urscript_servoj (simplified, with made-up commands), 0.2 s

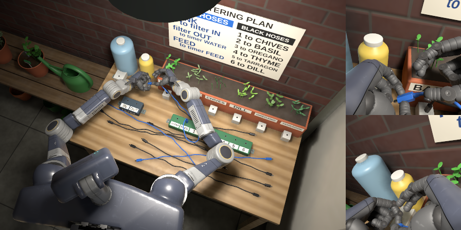R joints 37 69 -75 69 98 -35 34, 666 -56 1041, 1 86 -51, 100 -1 0, 28, tips 15 25 124, 23 69 125, 6 68 125, -10 40 66, -21 39 60. L joints 21 64 -69 69 54 -42 64, 665 -32 987, 6 -71 -71, -100 -9 1, 2, tips 17 -34 106, 19 -57 107, 7 -45 63, -10 -42 56, -22 -42 51. Torso joints 591. Base. Camera -129 -269 2372, 42 7 -91, 13 -99 -2
right: servoj([0.6471, 1.2078, -1.3113, 1.1971, 1.7145, -0.6188, 0.5883])
right: rq_move(180)
right: set_thumb([0.015, 0.025, 0.124])
right: set_index([0.023, 0.069, 0.125])
right: set_middle([0.006, 0.068, 0.125])
right: set_ring([-0.010, 0.040, 0.066])
right: set_little([-0.021, 0.039, 0.060])
left: servoj([0.3587, 1.1169, -1.2104, 1.1976, 0.9505, -0.7376, 1.1107])
left: rq_move(251)
left: set_thumb([0.017, -0.034, 0.106])
left: set_index([0.019, -0.057, 0.107])
left: set_middle([0.007, -0.045, 0.063])
left: set_ring([-0.010, -0.042, 0.056])
left: set_little([-0.022, -0.042, 0.051])
set_torso([0.591])
set_base([0.000, 0.000, 0.0000])

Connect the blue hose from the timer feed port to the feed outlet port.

right: servoj([0.6408, 1.2070, -1.3140, 1.1975, 1.7060, -0.6122, 0.5987])
right: rq_move(181)
right: set_middle([0.006, 0.069, 0.125])
right: set_ring([-0.010, 0.040, 0.065])
left: servoj([0.3697, 1.1026, -1.1890, 1.1742, 1.0225, -0.6963, 1.0401])
left: rq_move(255)
left: set_thumb([0.018, -0.041, 0.103])
left: set_index([0.019, -0.050, 0.104])
left: set_ring([-0.010, -0.042, 0.057])
left: set_little([-0.021, -0.041, 0.052])
set_base([0.000, 0.000, -0.0005])
